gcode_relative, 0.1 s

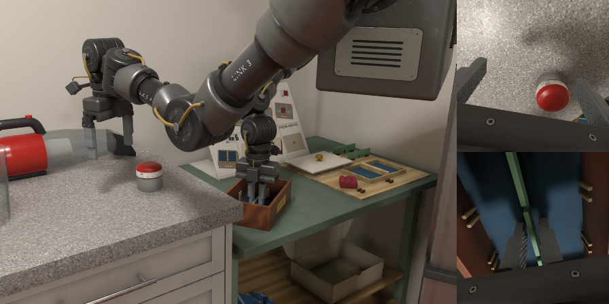R 390 -206 807, 0 1 -100, -100 -8 0, 18. L 626 97 1019, 0 0 -100, 0 -100 0, 110. Base. Camera -72 866 1339, 43 -84 -31, -89 -46 1

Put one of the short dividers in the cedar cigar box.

T1 G91 G1 X-0.1 Y0.2 Z4.5
